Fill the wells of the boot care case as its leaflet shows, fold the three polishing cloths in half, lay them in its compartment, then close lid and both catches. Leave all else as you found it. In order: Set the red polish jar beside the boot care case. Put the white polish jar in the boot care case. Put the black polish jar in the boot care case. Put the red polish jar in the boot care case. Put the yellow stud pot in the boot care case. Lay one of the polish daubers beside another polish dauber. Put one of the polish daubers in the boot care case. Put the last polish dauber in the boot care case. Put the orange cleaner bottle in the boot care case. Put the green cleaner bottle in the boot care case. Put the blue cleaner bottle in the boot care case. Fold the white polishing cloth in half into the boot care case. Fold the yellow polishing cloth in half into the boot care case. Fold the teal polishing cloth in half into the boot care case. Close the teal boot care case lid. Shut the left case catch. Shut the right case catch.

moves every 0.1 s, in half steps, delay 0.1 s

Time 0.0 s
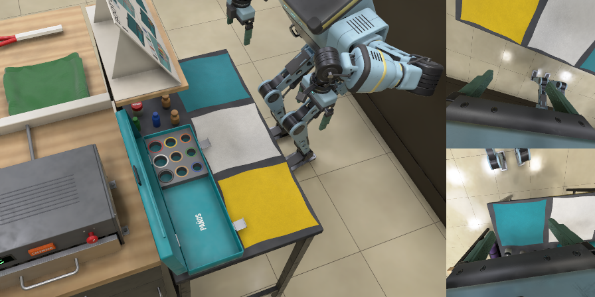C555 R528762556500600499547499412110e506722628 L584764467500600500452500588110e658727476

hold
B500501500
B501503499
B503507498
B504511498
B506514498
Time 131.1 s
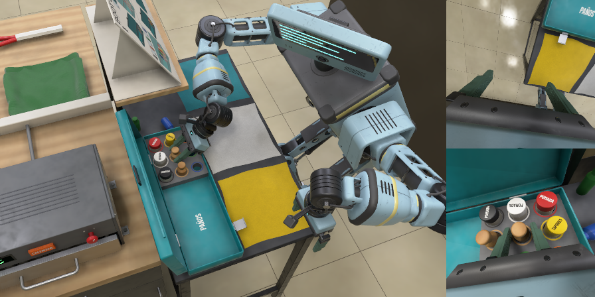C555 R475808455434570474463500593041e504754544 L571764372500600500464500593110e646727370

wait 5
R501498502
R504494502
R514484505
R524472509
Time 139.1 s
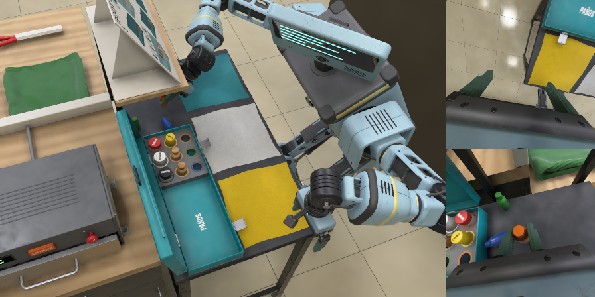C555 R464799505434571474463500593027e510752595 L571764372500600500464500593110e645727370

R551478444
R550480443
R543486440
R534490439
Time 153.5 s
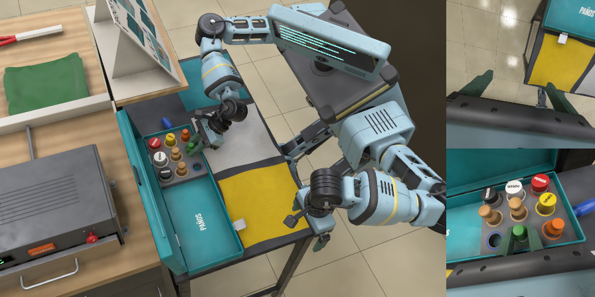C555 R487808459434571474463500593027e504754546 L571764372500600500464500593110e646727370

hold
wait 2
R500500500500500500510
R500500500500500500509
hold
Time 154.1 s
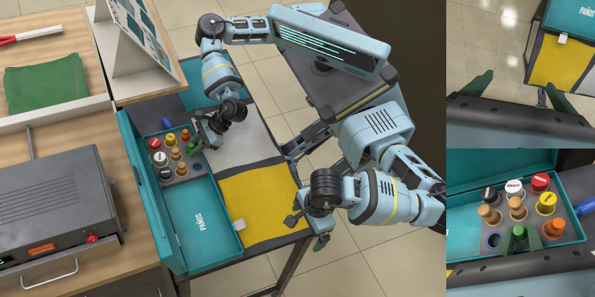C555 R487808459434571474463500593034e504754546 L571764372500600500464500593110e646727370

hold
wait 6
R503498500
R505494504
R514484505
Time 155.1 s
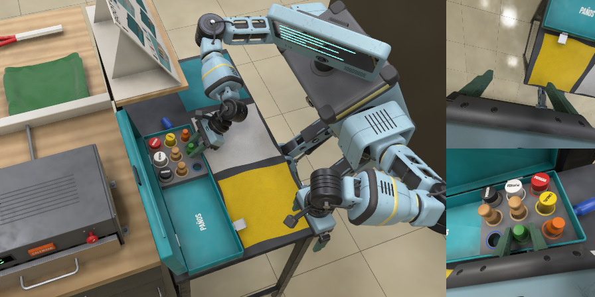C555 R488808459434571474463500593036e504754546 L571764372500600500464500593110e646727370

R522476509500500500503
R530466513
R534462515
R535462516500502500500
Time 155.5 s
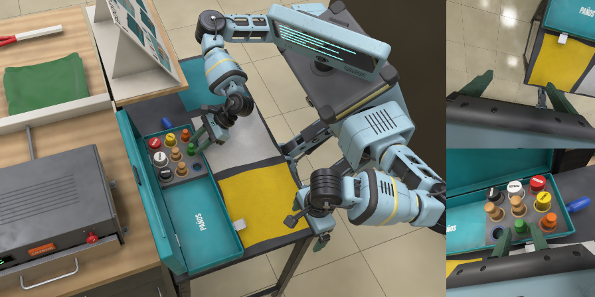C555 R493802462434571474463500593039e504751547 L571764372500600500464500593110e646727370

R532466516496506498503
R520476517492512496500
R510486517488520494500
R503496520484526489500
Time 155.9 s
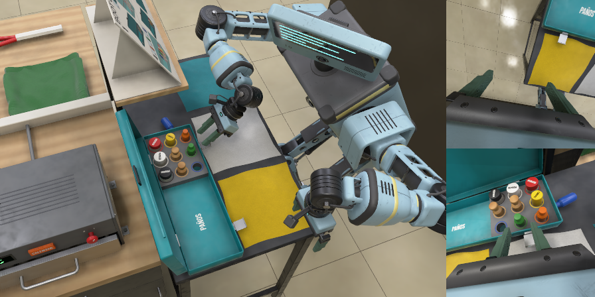C555 R498796465434571475469505595042e504747548 L571764372500600500464500593110e646727370

R498500521482530489500e497508510
R497502522480532490500e499504508
R498502521480532490503e498510507
R498504521482532489500
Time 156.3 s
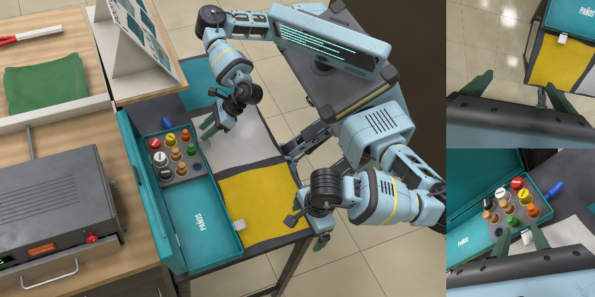C555 R498795470434573480492520598042e504748550 L571764372500600500464500593110e646727370

R498502521483532490500
R497500522481532492500
R497502522481532492500
R497504520481532492500
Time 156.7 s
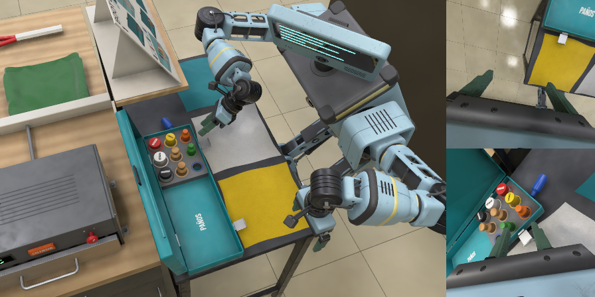C555 R498796475436575486520534592045e503753553 L571764372500600500464500593110e646727370

R497502520482532493500
R498502521481534494503e498500511
R498502521480534493500e501484512
R498502521480534493500e501484512
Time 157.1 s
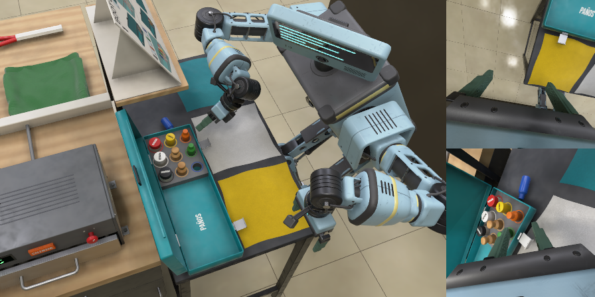C555 R498796479436576490540544580048e503754555 L571764372500600500464500593110e646727370

R498502521482532493500e500492513
R498502521482532493500e502490509
R497500522481534494500e501478512
R498502521481534494500e501486512
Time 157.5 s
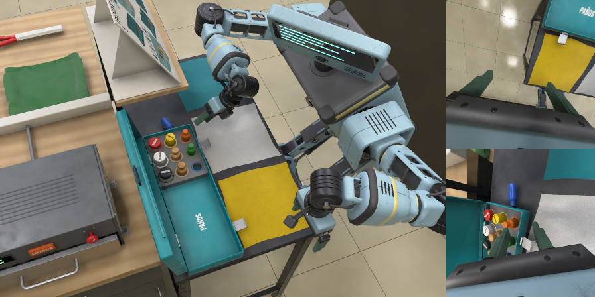C555 R497797483438579494560552561048e503751557 L571764372500600500464500593110e646727370

R498502521482532496503e503494510
R498504521484534495500e501490512
R498502521482534496500e502484513
R497502520482534496500e501492512
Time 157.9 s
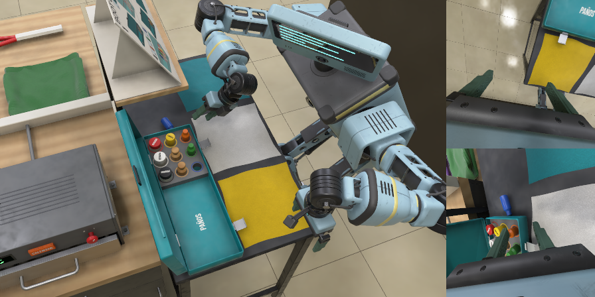C555 R497797488440580499574556536051e503749560 L571764372500600500464500593110e645727370

R496504518484534495500e498506511
R493504518484534495500e502494509
R492506516485534496500e503484508
R494504515483534498500e502492509
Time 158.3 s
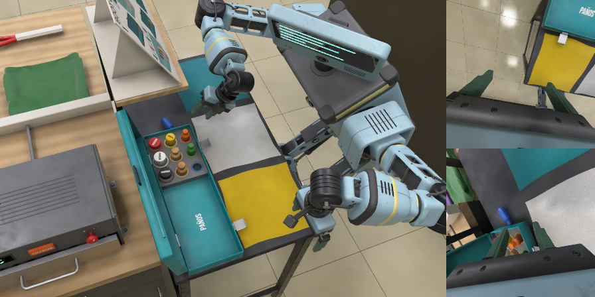C555 R495798492443582504582557506051e504746563 L571764372500600500464500593110e645727370

R494508515485536496500
R494506515486536498500
R494506515486534498500e500496510
R494506515484534499500e503484510
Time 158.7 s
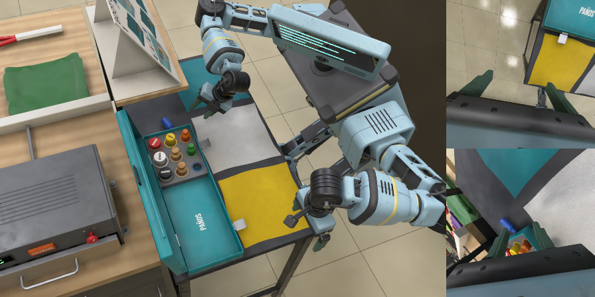C555 R494800495446584509582555481051e503748564 L571764372500600500464500593110e646727370

R494506515484536499500e502492509
R494506515486536498500e500500507
R492506516486536498500
R492504516484536499500
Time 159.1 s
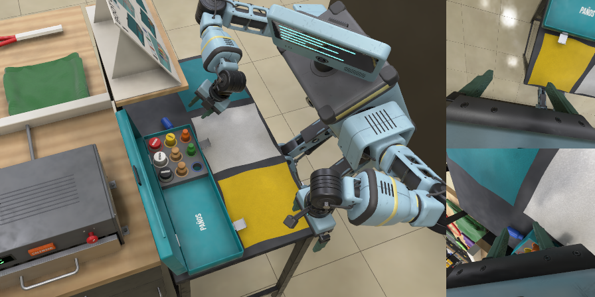C555 R493801499450586513572549451051e504747566 L571764371500600500464500593110e645727370

R494506515484534499500
R494508515487534500500
R494506515487536500500e502492506
R494506515486536501500e505480506
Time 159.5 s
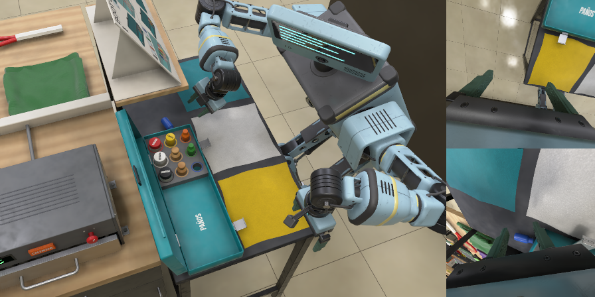C555 R492802502454587516559544432051e503749568 L571764372500600500464500593110e645727370

R494504515487536502500e503488508
R494508515486536501500
R492506513486536501500
R494506515488536501500
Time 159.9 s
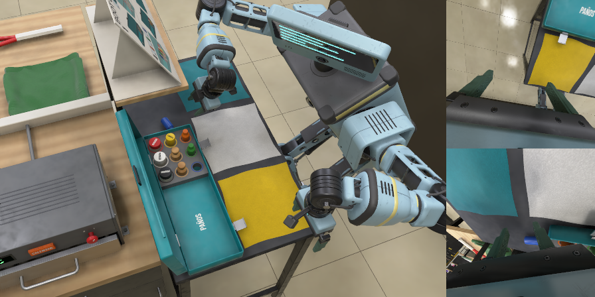C555 R490803505458589519537536414051e504747570 L571764371500600500464500593110e645727370

R495506514488536501500
R495506514487536502500
R494506515487536502500
R494506515488536501500e501502512
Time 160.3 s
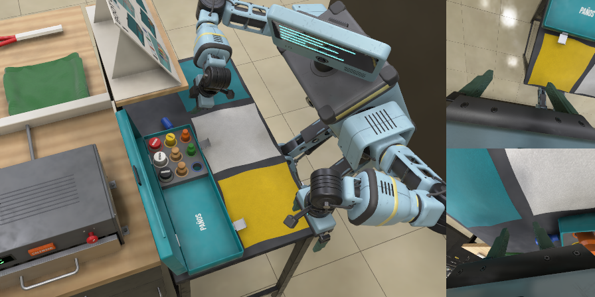C555 R489805508462590521512528405051e504749572 L571764372500600500464500593110e645727370

R492506513488536501500
R492504513488538504500
R494506515490538503500
R492506513490536503500
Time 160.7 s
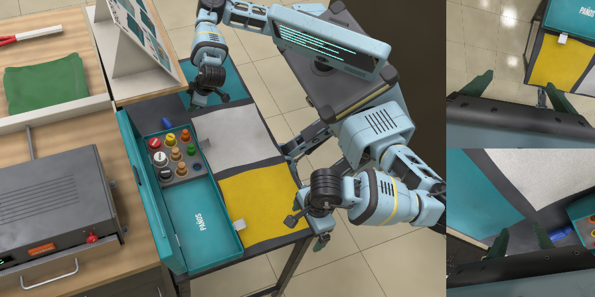C555 R487806511468592524481518404051e504751575 L571764372500600500464500593110e646727370

R493506510490534503500
R496504508494522502500
hold
R500500500
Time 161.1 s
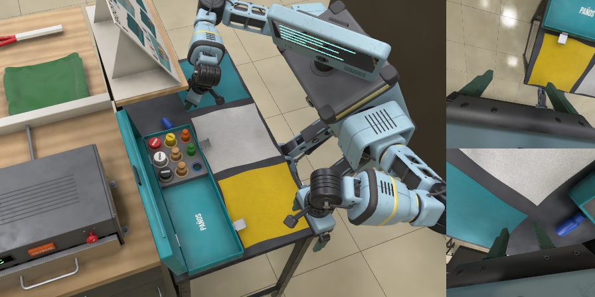C555 R486807513471592524465513407051e504753576 L571764372500600500464500593110e646727370

hold
R497500500498502501500
R487504500496516501500
R476508498492530503500
R467512492492536503500e498502487
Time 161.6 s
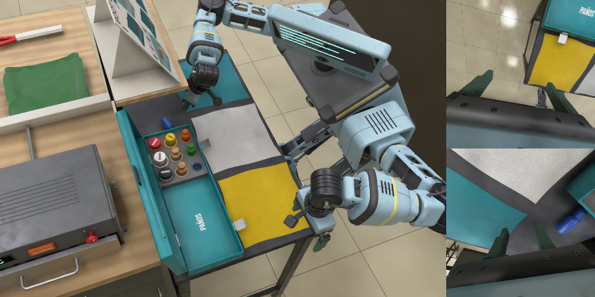C555 R484807513472593525458511410051e504753576 L571764372500600500464500593110e646727370

R460514490492538503500
R457514490492538503500
R456516488494536505500
R454512485494534505500
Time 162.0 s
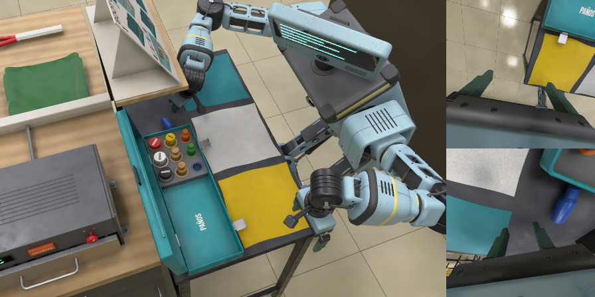C555 R476810511477594527434505425051e503755572 L571764372500600500464500593110e646726370

R456512481494530505500
R456510478495522504500
R458510474497516502500
R460508473498510501500
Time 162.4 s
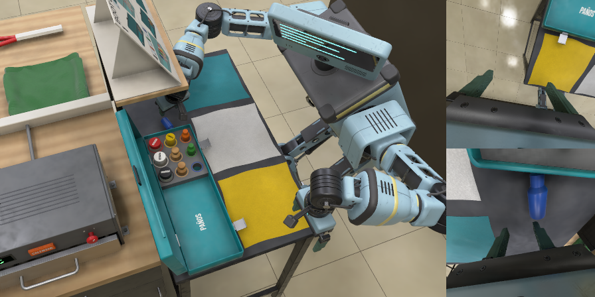C555 R466813507480594528420501440051e502757565 L571764372500600500464500593110e646726370

R466508478500506503500
R479504486500504503500
R490502493
hold
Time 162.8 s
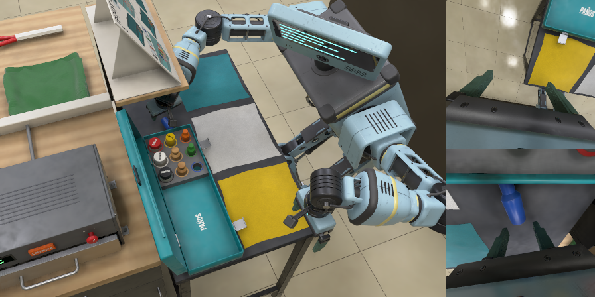C555 R460814503481594528417500444051e502759557 L571764372500600500464500593110e646726370

R499500498500500500500
R500500500
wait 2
R502500499
R504500495500500500497
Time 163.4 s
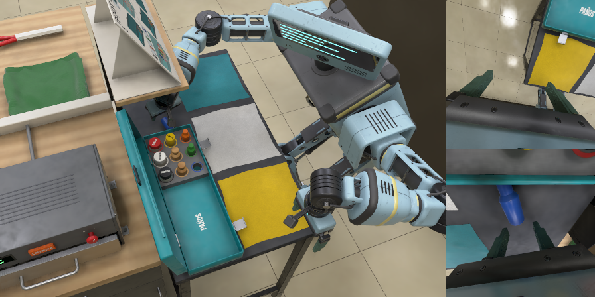C555 R460814502481594528417500444051e502759557 L571764372500600500464500593110e646726370

R509502488
R513502480500500500497e502496489
R518502474e501496482
R520500470e502496476
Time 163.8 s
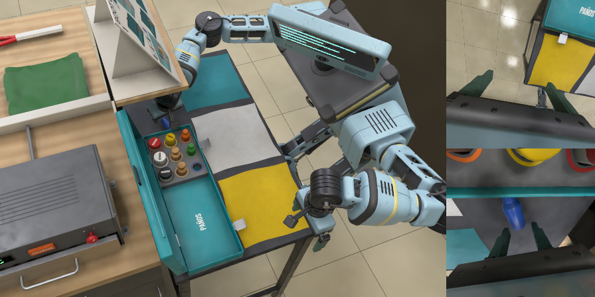C555 R462814499481594528417500444045e502759555 L571764372500600500464500593110e646727370

R519500468
R518504471500498500495
R516506475
R513506480
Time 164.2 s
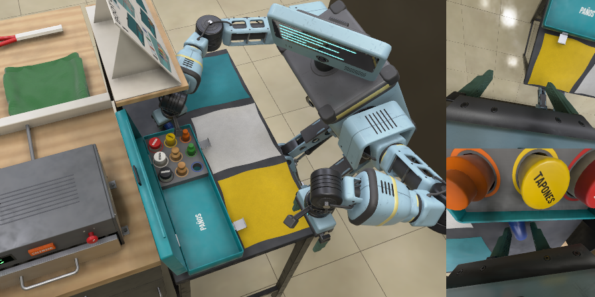C555 R466815493480594528418500443040e503759550 L571764372500600500464500593110e646727370

R511506484
R507506490
R505504494
hold
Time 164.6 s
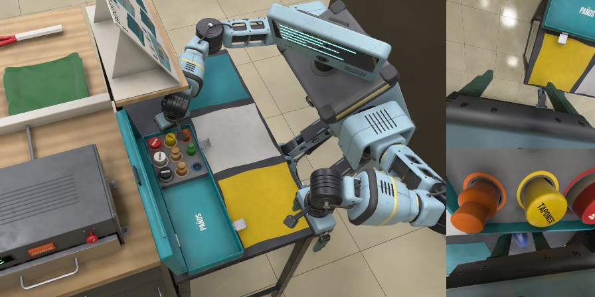C555 R468816490480594528418500443040e503760547 L571764372500600500464500593110e646727370

R502502499
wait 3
R500500500500500500493
hold
R500500500500500500493
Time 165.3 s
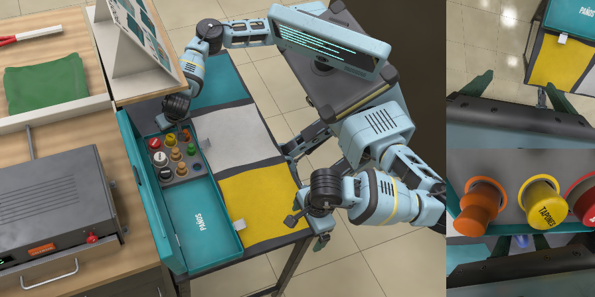C555 R468816490480594528418500443033e503760547 L571764372500600500464500593110e646727370

R500500500500500500493
hold
R500500500500500500493
hold
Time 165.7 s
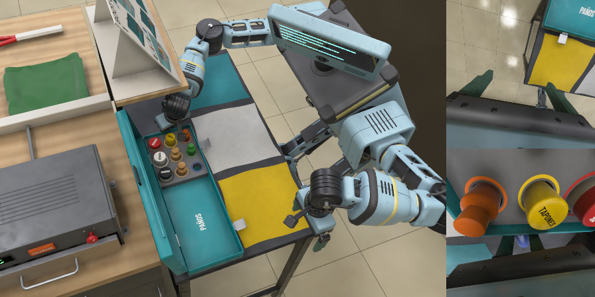C555 R468816490480594528418500443027e503760547 L571764372500600500464500593110e646727370

R500500500500500500493
R500500500500500500504
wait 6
R498498501
R498496504
R499494508
R504492512
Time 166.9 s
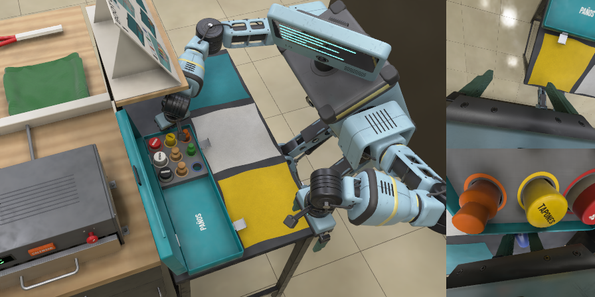C555 R468816490480594528418500443027e503760547 L571764372500600500464500593110e646727370

R508490517
R509490518
R509492518
R506494511
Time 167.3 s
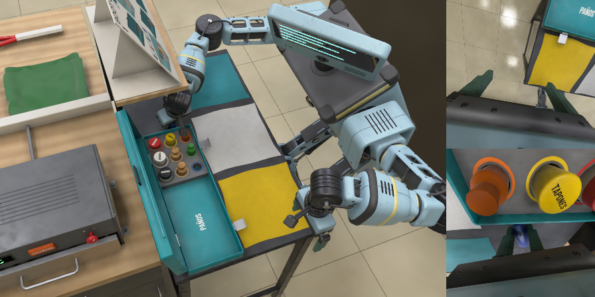C555 R470814494480594528418500443027e503759551 L571764372500600500464500593110e646727370

R504498505
hold
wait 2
R501498502
R506498505500498500500
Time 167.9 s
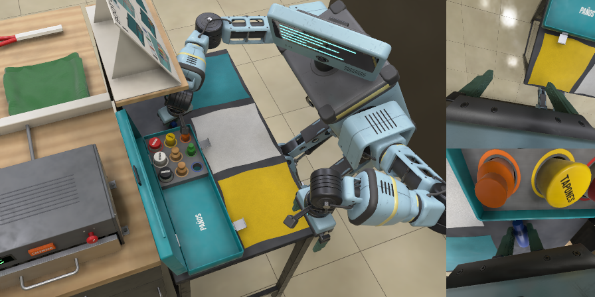C555 R470814495480594528418500443027e502759553 L571764372500600500464500593110e646727370

R515496514502492499500
R526494521502488499500e498492527
R536492528502484499500e499486538
R541492534503482498500
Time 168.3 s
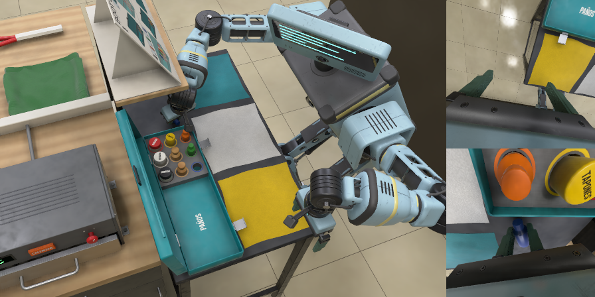C555 R473813497479594528421501439027e502758557 L571764372500600500464500593110e645727370

R541492534505480496500
R538492531506478498500
R530492520506474498500
R523494510509470498500
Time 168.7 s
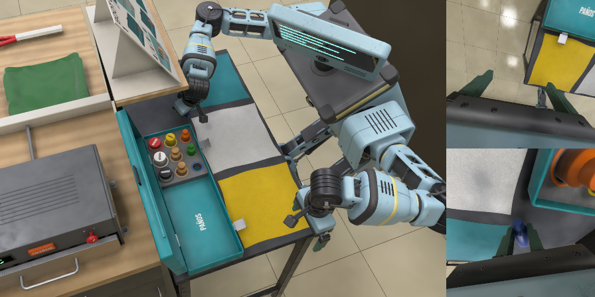C555 R482811504476593527431503428027e502756566 L571764372500600500464500593110e646727370

R515494504512466496500
R510494500512464496500
R508496497512462496500e502484499
R509496496512462499500e502482499
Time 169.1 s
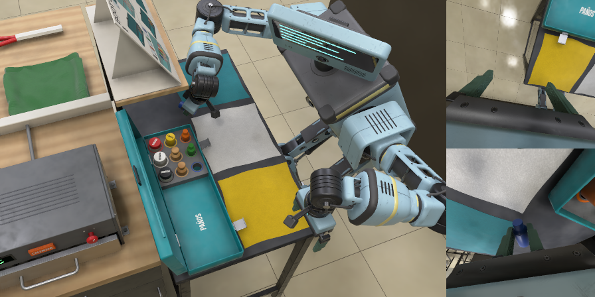C555 R486810506472592527451510413027e502755567 L571764371500600500464500593110e646727370

R509494496512464499500e502470493
R510496497513464498500e505470494 Le501500502
R508492497513464498500e504476495
R510496497513464498500e502488496
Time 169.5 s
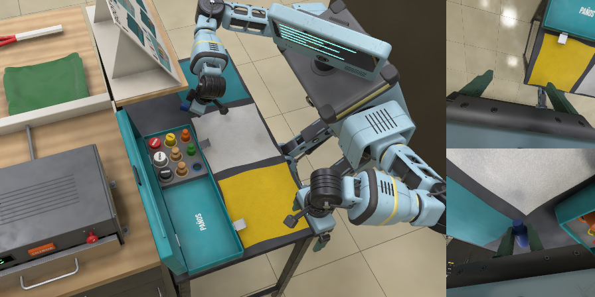C555 R488809505465590527476519405027e503749566 L571764372500600500464500593110e646726370

R509494496514464499500e502488496
R509496496514464499500
R508496497514464499500
R508492497514464499500
